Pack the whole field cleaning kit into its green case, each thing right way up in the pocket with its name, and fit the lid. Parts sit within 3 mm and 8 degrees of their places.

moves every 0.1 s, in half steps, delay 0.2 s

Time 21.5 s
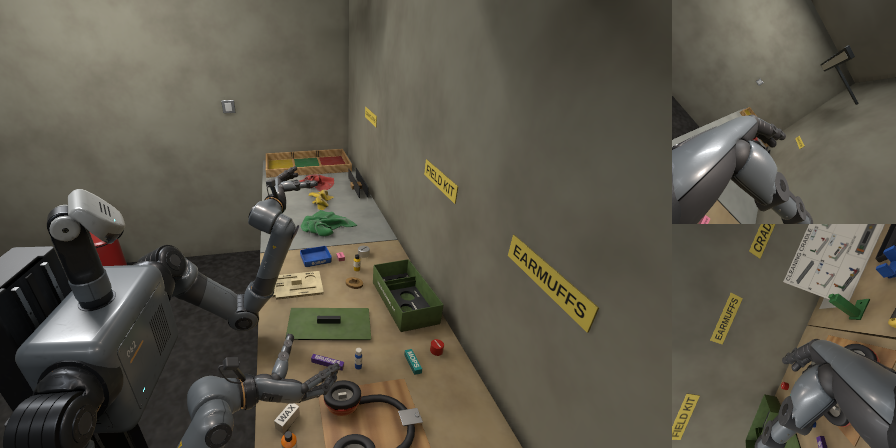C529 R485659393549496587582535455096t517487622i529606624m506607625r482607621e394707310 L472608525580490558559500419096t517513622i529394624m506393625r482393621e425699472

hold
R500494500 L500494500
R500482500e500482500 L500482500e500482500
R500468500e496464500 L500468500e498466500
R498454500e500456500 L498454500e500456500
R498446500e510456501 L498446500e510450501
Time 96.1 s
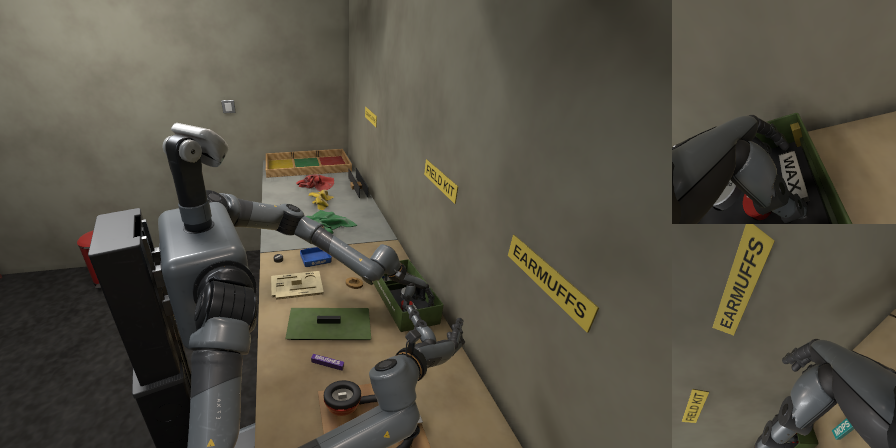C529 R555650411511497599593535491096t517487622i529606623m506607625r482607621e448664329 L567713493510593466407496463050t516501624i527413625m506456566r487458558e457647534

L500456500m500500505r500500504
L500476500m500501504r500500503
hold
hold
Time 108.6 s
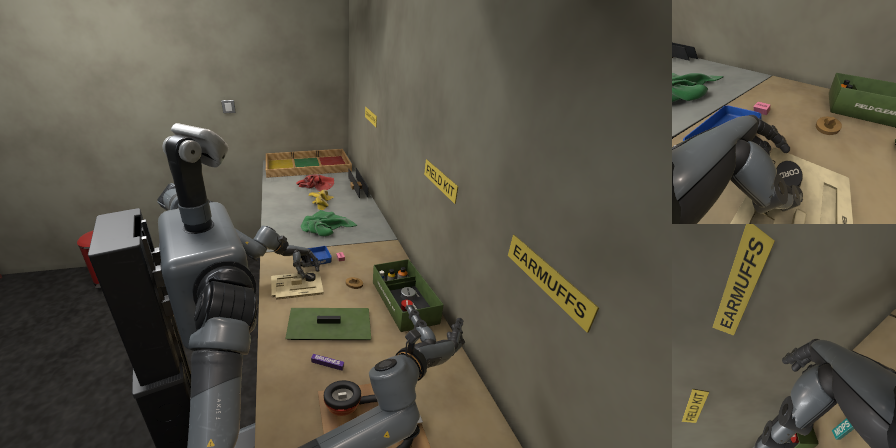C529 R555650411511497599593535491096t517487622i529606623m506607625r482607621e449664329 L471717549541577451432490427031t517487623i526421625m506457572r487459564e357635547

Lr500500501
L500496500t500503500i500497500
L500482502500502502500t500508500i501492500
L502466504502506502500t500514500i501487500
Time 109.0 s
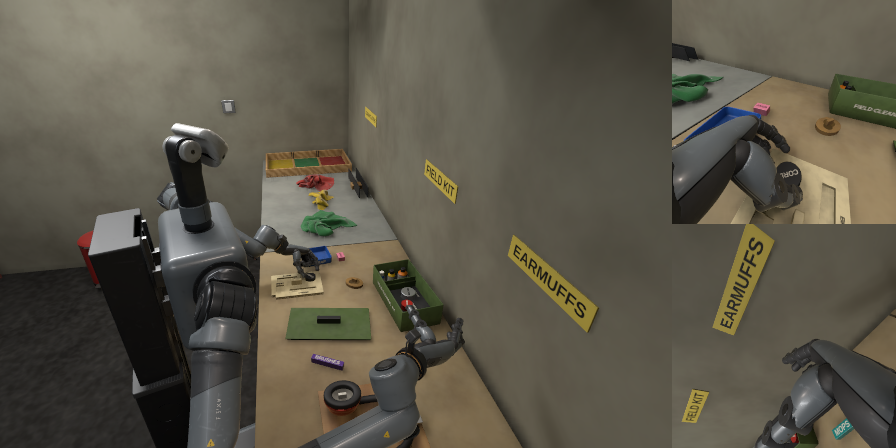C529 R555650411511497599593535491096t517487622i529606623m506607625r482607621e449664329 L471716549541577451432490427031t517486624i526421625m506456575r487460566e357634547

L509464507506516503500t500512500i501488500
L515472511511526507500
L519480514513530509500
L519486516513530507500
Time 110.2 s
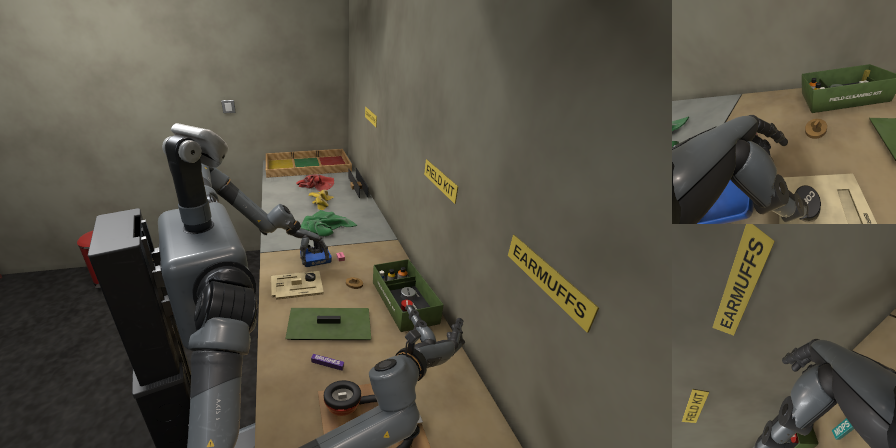C529 R555650411511497599593535491096t517487622i529606623m506607625r482607621e449664329 L477707556514589456409494458053t517501624i528407625m506456575r487460566e378610558

L517496517516532503500
L518496519516532501500
L520496518516532499500
L520496518516532499500
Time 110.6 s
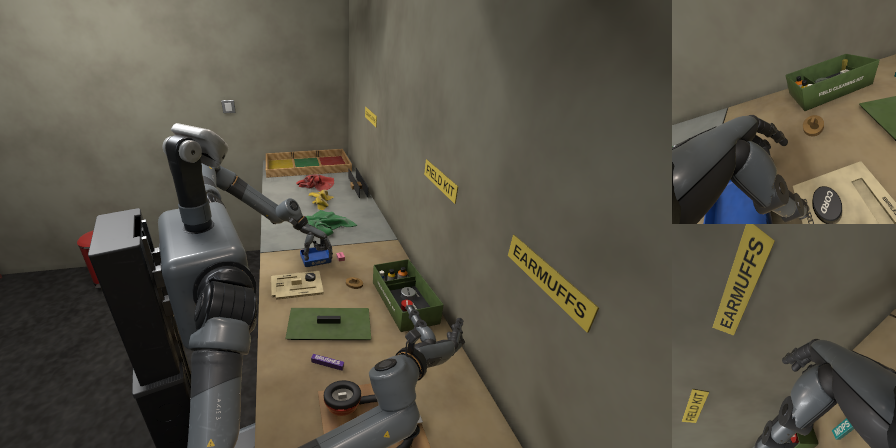C529 R555650411511497599593535491096t517487622i529606623m506607625r482607621e449664329 L480706560503593465402495479053t517501624i528407625m506456575r487460566e383612560

L517496517516530499500
L517498517516530497500
L517500517516532495500
L515500517516532495500
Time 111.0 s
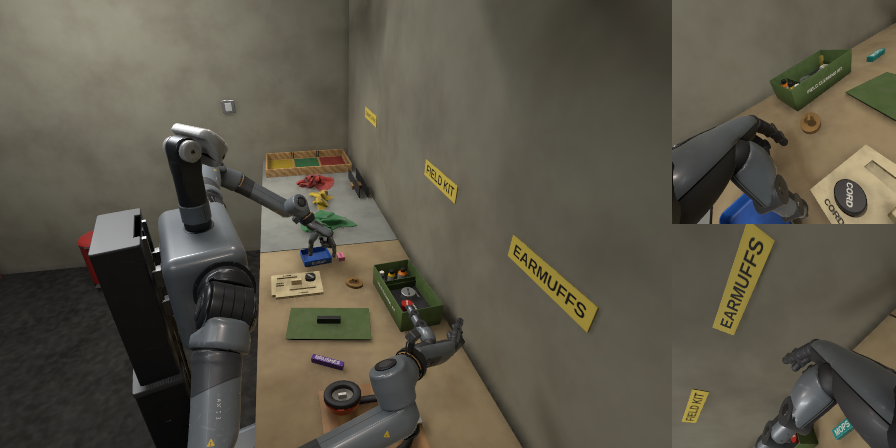C529 R555650411511497599593535491096t517487622i529606623m506607625r482607621e449664329 L484705565496597478400497505053t517501624i528407625m506456575r487460566e389616562

L516500519516530495500
L516500519515530493500
L515502517515532493500
L515502517513532491500
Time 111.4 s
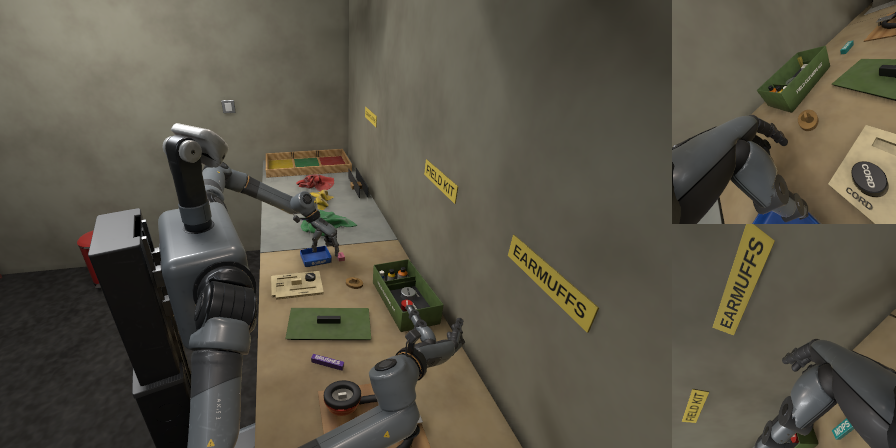C529 R555650411511497599593535491096t517487622i529606623m506607625r482607621e449664329 L488706570496599490404499528053t517501624i528407625m506456575r487460566e392620563

L516502519513530491500
L514504519513530491500
L516504519513530489500
L514506519511530487500
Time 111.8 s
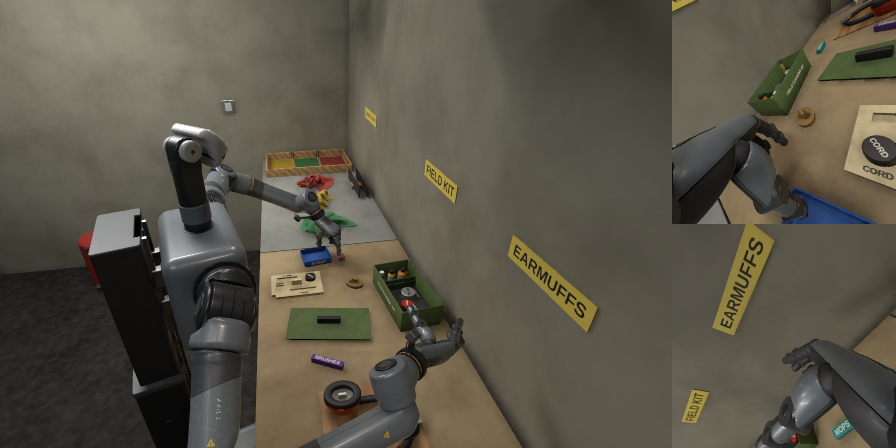C529 R555650411511497599593535491096t517487622i529606623m506607625r482607621e449664329 L491706574502600501414501550053t517501624i528407625m506456575r487460566e396625563

L514506519511532487500
L514506519511532487500
L514508519509530487500
L514510519509530487500
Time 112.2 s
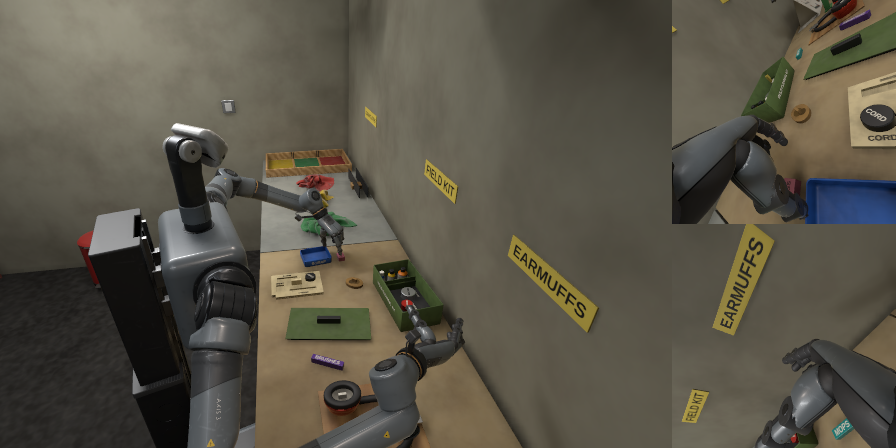C529 R555650411511497599593535491096t517487622i529606623m506607625r482607621e449664329 L494707578511599507426504567053t517501624i528407625m506456575r487460566e399628563

L513510517509530485500
L511510517507530485500
L509514517505528488500
L509516515505522490500
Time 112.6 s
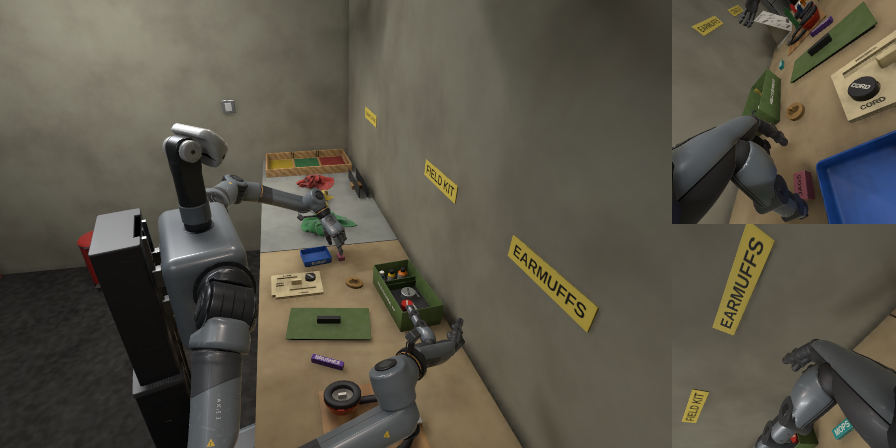C529 R555650411511497599593535491096t517487622i529606623m506607625r482607621e449664329 L498709582523597509444506583053t517501624i528407625m506456575r487460566e404634562

L507522509503514492500
L504522506502508496500
L502516502
hold
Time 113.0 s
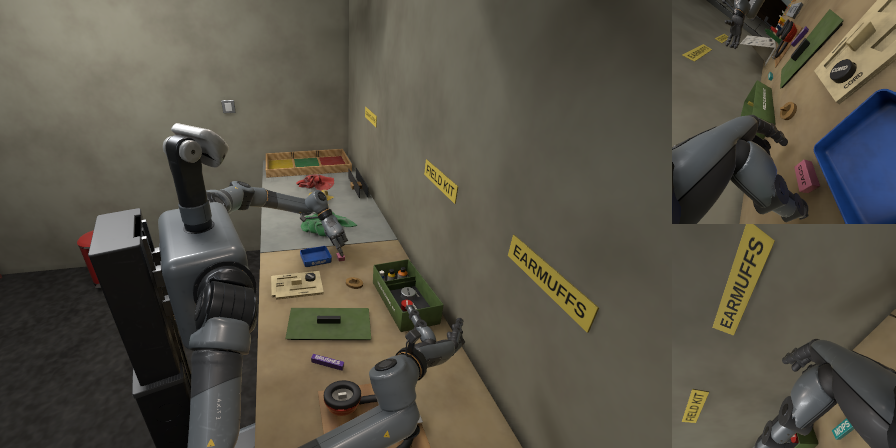C529 R555650411511497599593535491096t517487622i529606623m506607625r482607621e449664329 L500714585533594507460507591053t517501624i528407625m506456575r487460566e411641561

L500502502
hold
hold
hold
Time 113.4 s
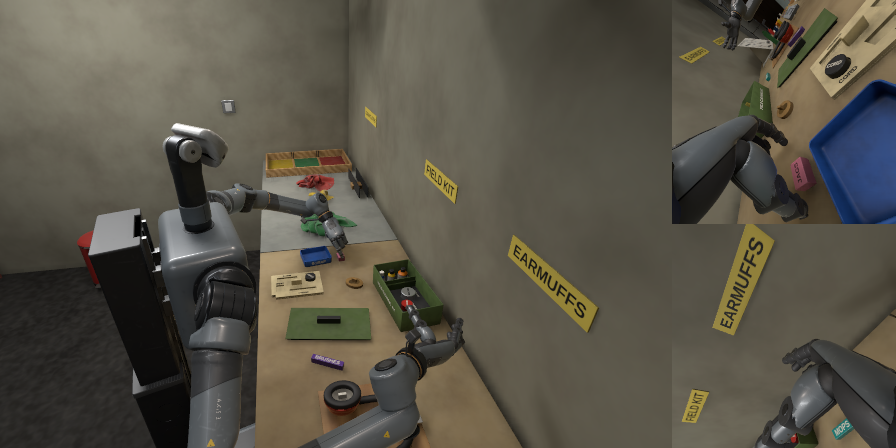C529 R555650411511497599593535491096t517487622i529606623m506607625r482607621e449664329 L500715586533594507461507592053t517501624i528407625m506456575r487460566e412641560

hold
L504514500502502498500t500495500i500504500
L508528499t500490500i499510500
L508532499t500489500i499510500
L508524501t500489500i499510500
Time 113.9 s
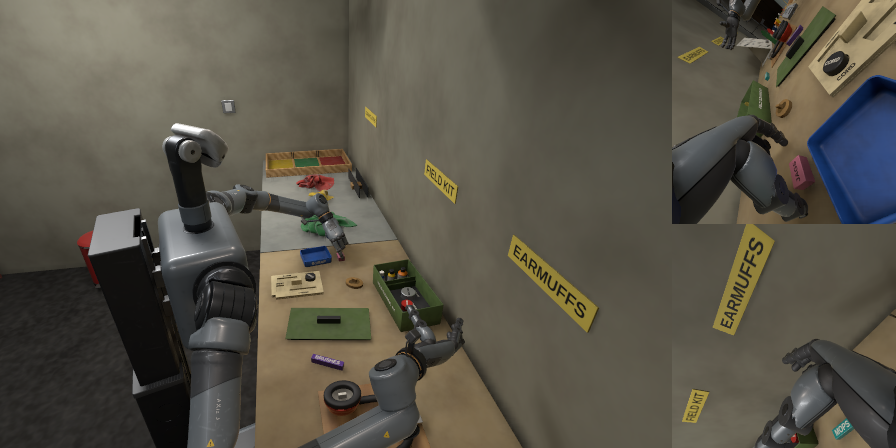C529 R555650411511497599593535491096t517487622i529606623m506607625r482607621e449664329 L501718586534594507462507592046t517497624i527411625m506456575r487460566e414643559

Lt500490500i499510500
Lt500491500i499511500
Lt500492500i499512500
Lt500493500i500506500
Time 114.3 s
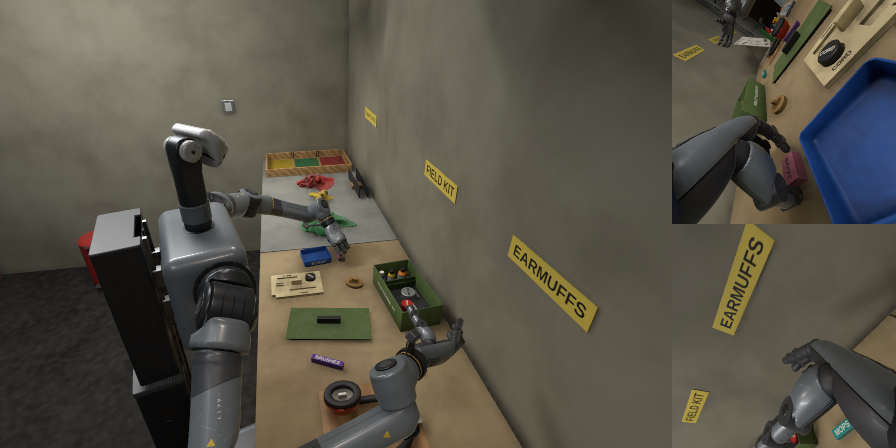C529 R555650411511497599593535491096t517487622i529606623m506607625r482607621e449664329 L502721586534594507462507592027t517484624i526424625m506456575r487460566e416645558

Lt500496500i500504500
L500502500t500496499i499508498m500500499r500500499
Lt501490498i499515496m500500497r500500497
Lt502484496i499520494
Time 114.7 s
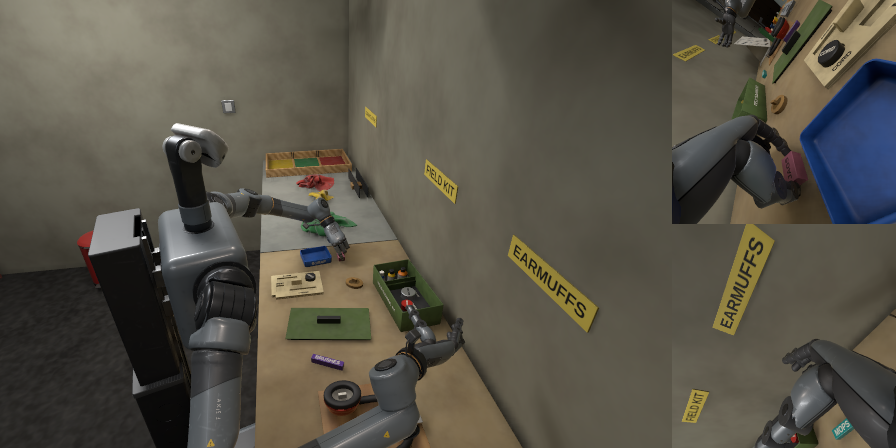C529 R555650411511497599593535491096t517487622i529606623m506607625r482607621e449664329 L502721586534594507462507592022t516481624i526429626m506456575r487460566e416645558

L500500500i499517495m500500497r500500497
Lt503480496i498519495m500500497r500500497
L500496500m500500497
L498476498m500500497r500500497
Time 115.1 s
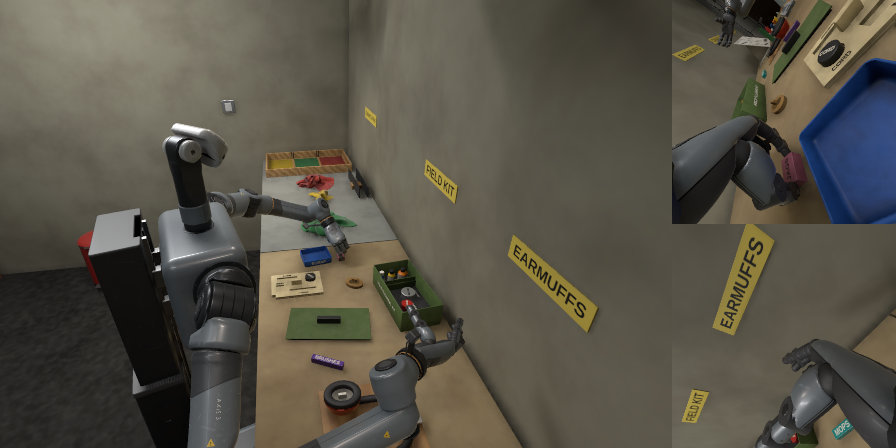C529 R555650411511497599593535491096t517487622i529606623m506607625r482607621e449664329 L502721586534594507462507592021t515481623i525431625m506456571r487460563e416645558

L491454493
L470442474t504481496i498519494m500500497r500500497
L446442452498502500500
L428452436498504500500
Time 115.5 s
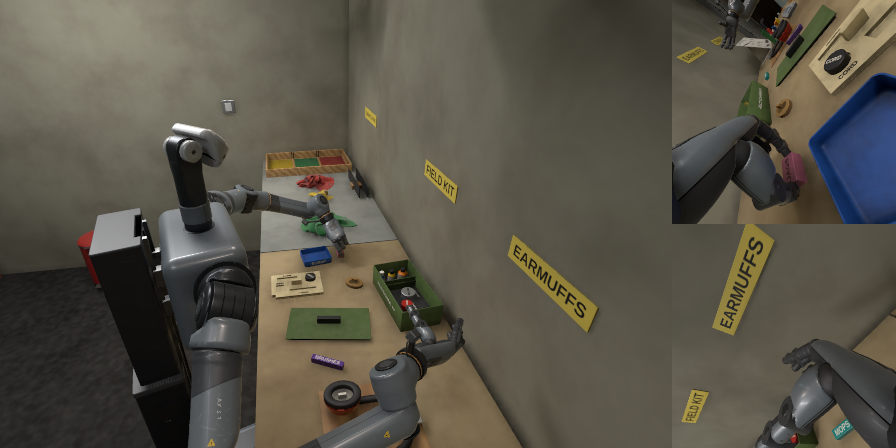C529 R555650411511497599593535491096t517487622i529606623m506607625r482607621e449664329 L499713583534594508462506592021t515481623i525431625m506456567r487460559e408639561

L420466427m500500497r500499499
L415478423498502498500
L415486421498504498500
L415492421t505480496m500499499r500499499
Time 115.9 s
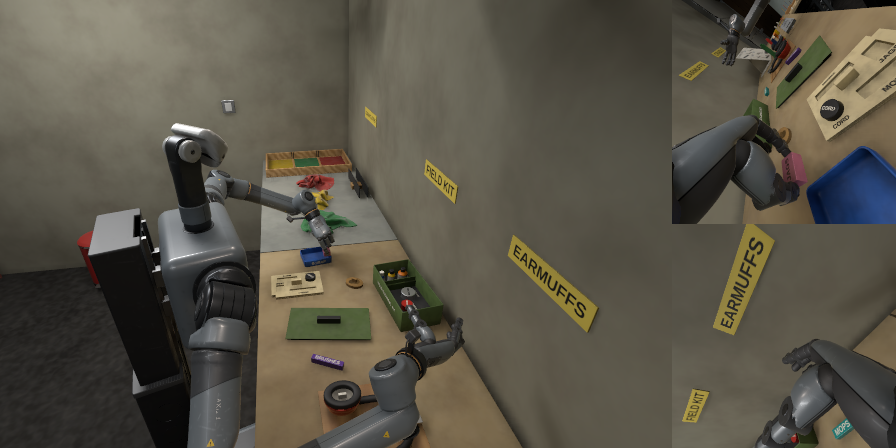C529 R555650411511496599593535491096t517487622i529606623m506607625r482607621e449664329 L485705571534594507463506593021t515481623i525431625m506456565r487459558e392629562

L415496421500504500500
L415502421
L415508421498504500500
L417516423
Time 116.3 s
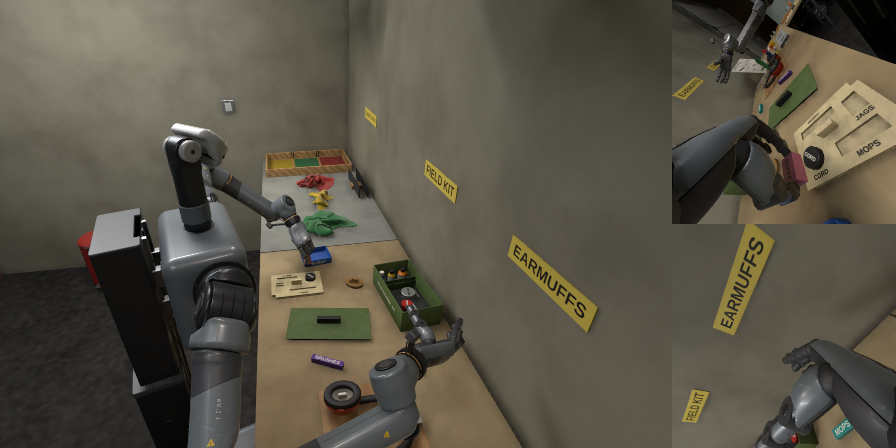C529 R555650411511496599593535491096t517487622i529606623m506607625r482607621e449664329 L467704553535593506465507594021t516481623i525431625m506455563r487458557e378611558

L420522427
L433530439500502500500
L448538452500504500500
L470538472
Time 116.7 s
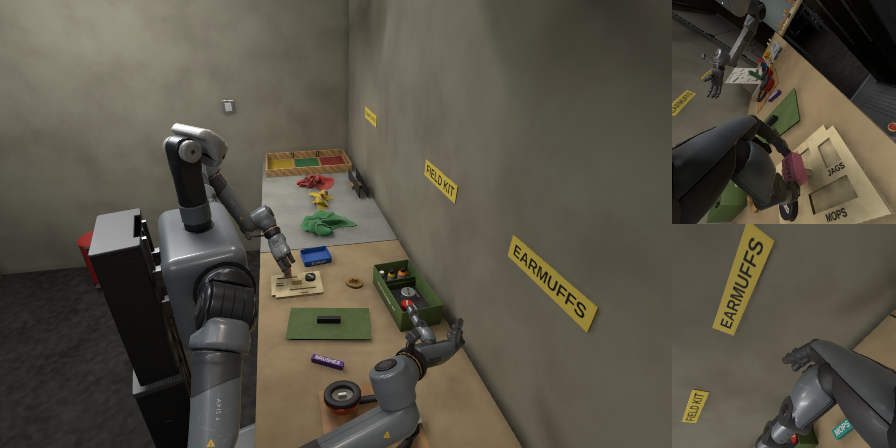C529 R555650411511496599593535491096t517487622i529606623m506607625r482607621e449664329 L448708536535593505467507594021t516481623i525431625m506455563r487458557e376592552

L487532489
L496520498
L500508500
hold
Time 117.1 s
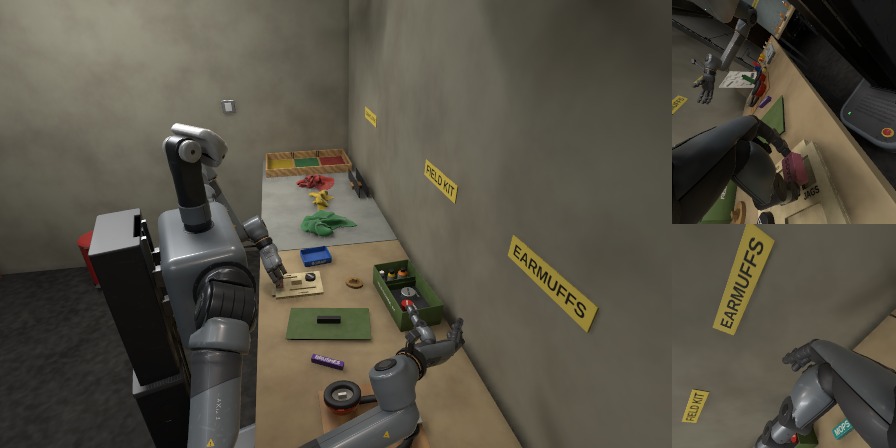C529 R555650411511497599593535491096t517487622i529606623m506607625r482607621e449664329 L443715532535593504468508594021t516481623i525431625m506455563r487458557e375596553

hold
L500500500
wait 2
L500502500
L502506498
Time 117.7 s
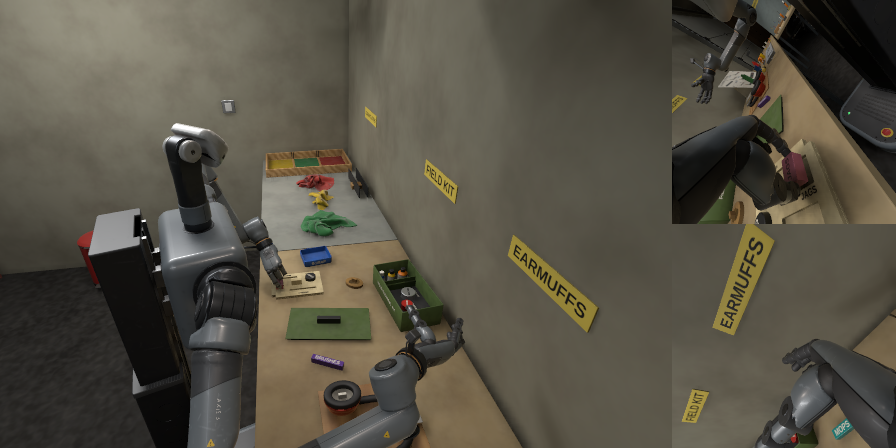C529 R555650411511497599593535491096t517487622i529606623m506607625r482607621e449664329 L443715532535593504468508594021t516481623i525431625m506455563r487458557e375597553

L502508498
L500508500
L500510500
L500510498
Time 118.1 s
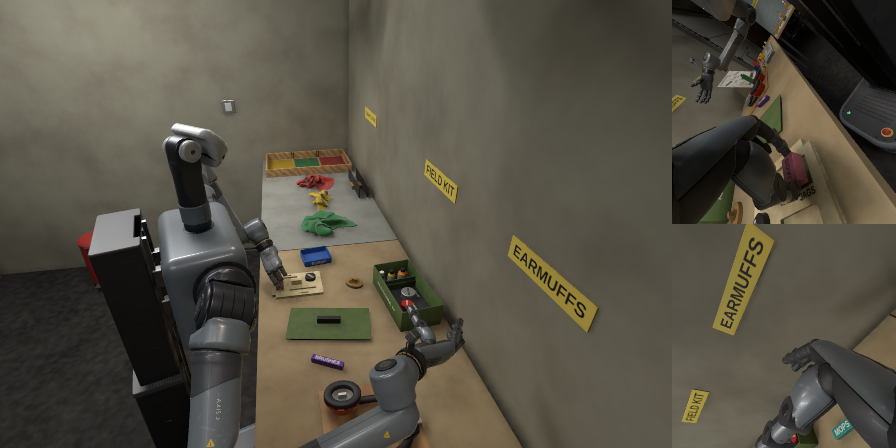C529 R555650411511497599593535491096t517487622i529606623m506607625r482607621e449664329 L444716532535593504468508594021t516481623i525431625m506455563r487458557e375599554

L500510500
L500510500
hold
L500502500
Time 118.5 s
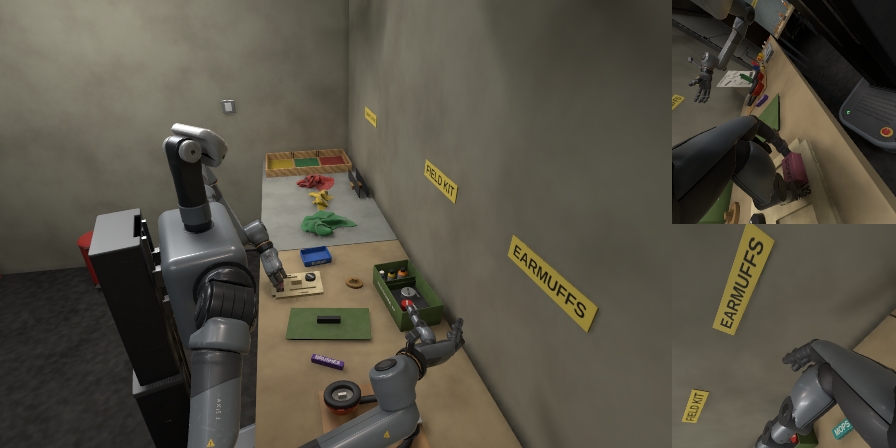C529 R555650411511497599593535491096t517487622i529606623m506607625r482607621e449664329 L444719532535593504468508594021t516481623i525431625m506455563r487458557e374601554

hold
Lt504481496r500499500
hold
Lt502490499i499510498
L500502500t500499500i500501500r500501500
Lt500501500i500499500
L500500500t500501500i500498500
Lt500502500i500498500
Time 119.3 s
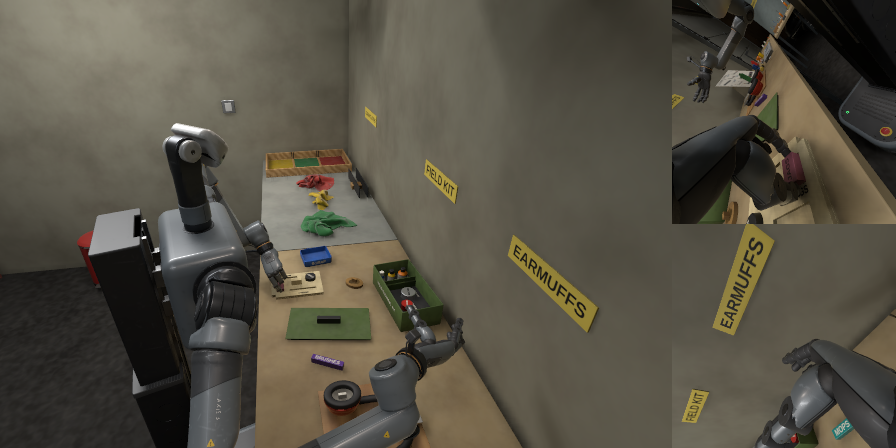C529 R555650411511497599593535491096t517487622i529606623m506607625r482607621e449664329 L444719532535593504468508594022t516482624i526431626m506455563r486457557e374602555

L500498500t500502500i500498500
L500488500t501508500i501489500m500501504r500501504
L500470498t501509500i501488499m500502507r500501505
L507458487500502502500t501506500i501491499m500501508r500501505
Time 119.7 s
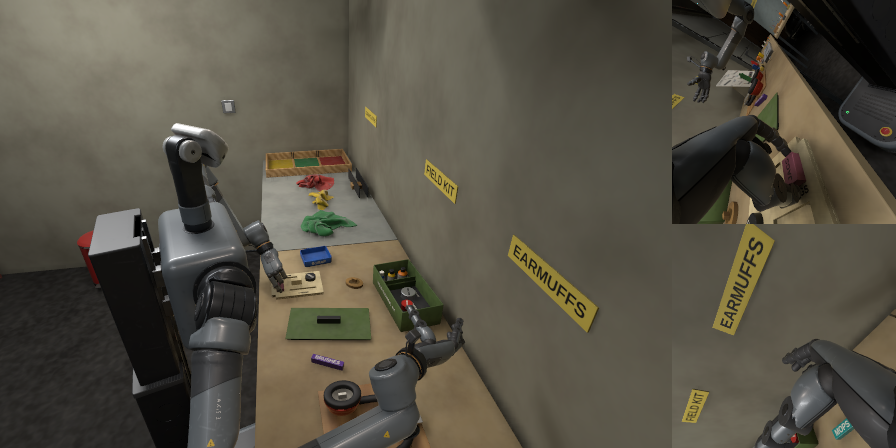C529 R555650411511497599593535491096t517487622i529606623m506607625r482607621e449664329 L444718532535593504468508594028t516486624i526426626m506455564r487458557e374601554

L521454468499504506500t500501500m500500507r500501506
L534458447497506512500m500499505
L542468432497510516500r500500504
L548476426497512516500
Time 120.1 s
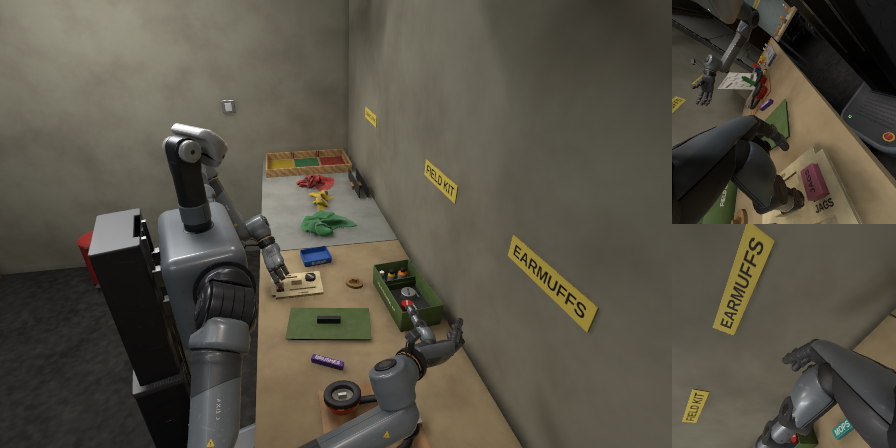C529 R555650411511496599593535491096t517487622i529606623m506607625r482607621e449664329 L447709525531595503470507595037t517491624i527417625m506456573r487460565e376595553

L546482428498510518500m500500501e498592528
L544486430498510518500
L548490426498510520500
L548494422500510520500
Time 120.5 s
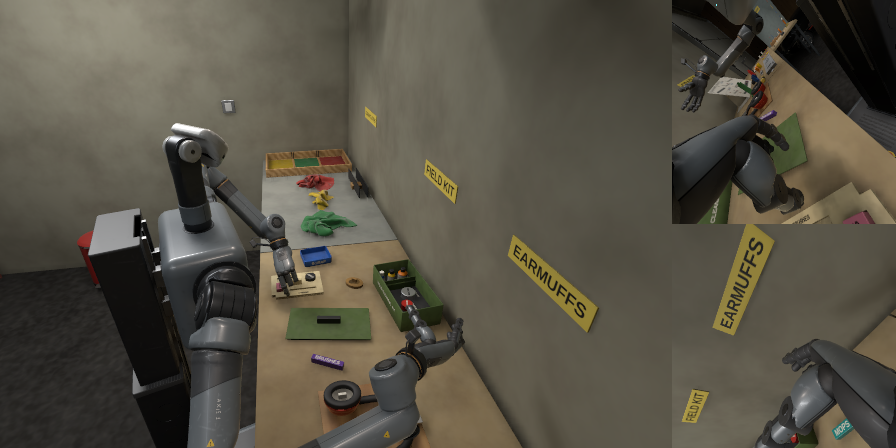C529 R555650411511497599593535491096t517487622i529606623m506607625r482607621e449664329 L456705511520598500477505597037t517490624i527417625m506456575r487460567e376606556

L549494420500510520500
L549494420500510520500
L549496420502512520500
L549498420502512520500
